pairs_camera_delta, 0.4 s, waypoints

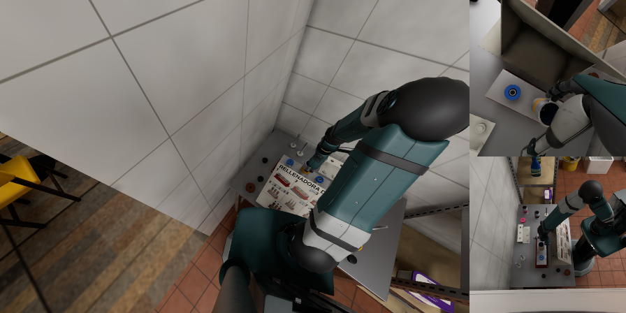R 418 30 792, 46 8 89, -61 75 25, 92, tips 15 -6 125, 24 100 125, 8 102 125. Base. Camera 931, 0 -51 -86

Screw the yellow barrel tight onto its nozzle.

position x=-11 y=+8 z=-5 rotation rx=+0.1 ry=+25.7 rz=+43.1 grip=-2 thumb thumb_x=+0 thumb_y=+0 thumb_z=+0 index index_x=+0 index_y=-1 index_z=+1 middle middle_x=-3 middle_y=-4 middle_z=+0 | base forward=+0 left=+0 turn_left=+0.0
